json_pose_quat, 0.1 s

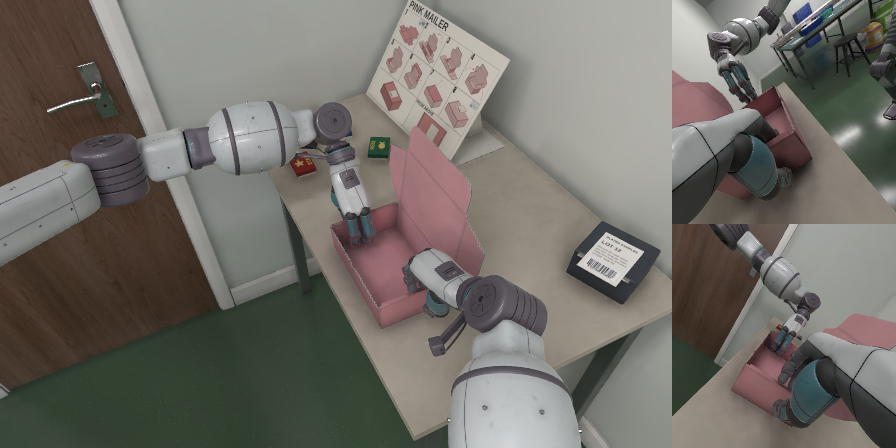R 810 -64 87, 11 28 -95, 25 92 30, 27, tips 21 34 153, 30 83 155, 6 81 153. L 852 186 20, -1 -11 -99, 25 96 -10, 3, tips 22 -47 150, 31 -69 152, 6 -71 152. Base. Camera 390 -424 864, 39 57 -72, 78 -62 -7
{"right": {"position": [0.810, -0.064, 0.087], "rotation": [0.036, 0.131, 0.979, 0.150], "gripper": 0.027, "thumb": [0.021, 0.034, 0.153], "index": [0.030, 0.083, 0.155], "middle": [0.006, 0.081, 0.153]}, "left": {"position": [0.852, 0.186, 0.020], "rotation": [0.004, 0.126, 0.991, -0.053], "gripper": 0.003, "thumb": [0.022, -0.047, 0.150], "index": [0.031, -0.069, 0.152], "middle": [0.006, -0.071, 0.152]}, "base": [0.000, 0.000, 0.000]}

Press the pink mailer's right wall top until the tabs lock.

{"right": {"position": [0.812, -0.067, 0.049], "rotation": [0.015, 0.135, 0.983, 0.123], "gripper": 0.028, "index": [0.029, 0.082, 0.155], "middle": [0.005, 0.083, 0.160]}, "left": {"position": [0.854, 0.186, 0.000], "rotation": [-0.003, 0.129, 0.990, -0.052], "gripper": 0.001, "thumb": [0.025, -0.075, 0.138], "index": [0.030, -0.053, 0.145], "middle": [0.006, -0.065, 0.149]}}
